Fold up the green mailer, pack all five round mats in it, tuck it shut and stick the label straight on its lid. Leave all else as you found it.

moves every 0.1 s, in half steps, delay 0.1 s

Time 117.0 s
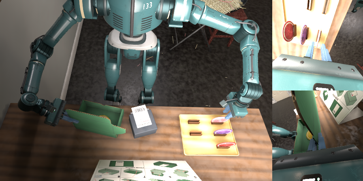C559 R445701323581557488485500401007e392675405 L623713340500600501501499600024e632646412

L502544501
L500522500
hold
L499504502
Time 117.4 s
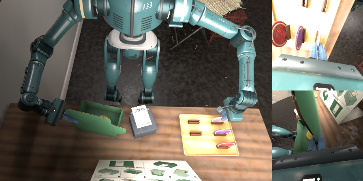C559 R445701323581557488485500401007e392675405 L623720339500600501500499600004e631648411

hold
hold
L499478502
L499450502
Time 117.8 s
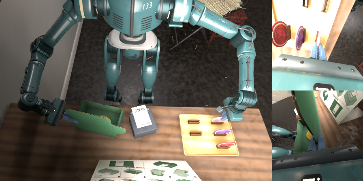C559 R445701323581557488485500401007e392675405 L623717340500600502500498600004e632648412

L500418500
L497402501
L479400501
L458414500
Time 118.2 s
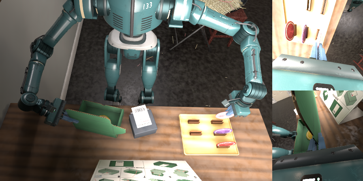C559 R445701323581557488485500401007e392675405 L620697340501600501500499600004e633643413

L429444500
L405476500500500500500
L394496499497500501500
L393504498493502501500
